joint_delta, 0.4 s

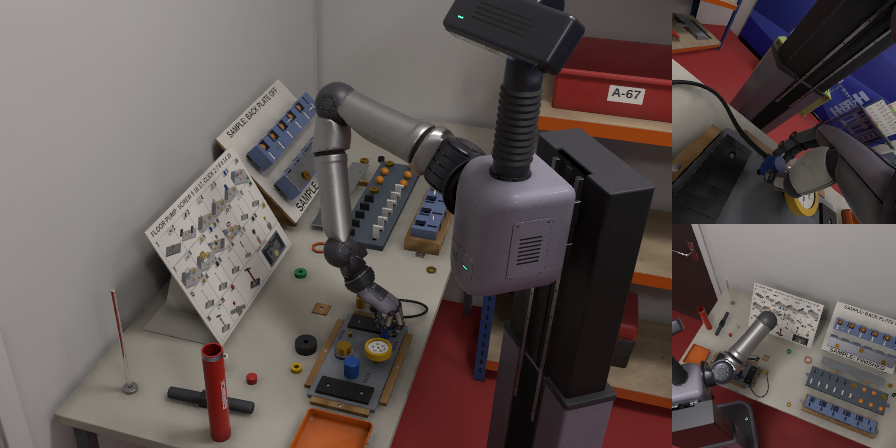R joints 118 52 1 129 -47 -29 -122, 184 -192 58, -4 -1 -100, -70 72 2, 15, tips 14 26 104, 20 54 105, 5 54 105, -8 36 47. Torso joints 824. Base. Camera 654 1021 1126, -24 -81 -53, -96 28 0

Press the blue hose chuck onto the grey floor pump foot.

R454476529483485508491485t502528488i498486495m499486494r500500500 B500500500
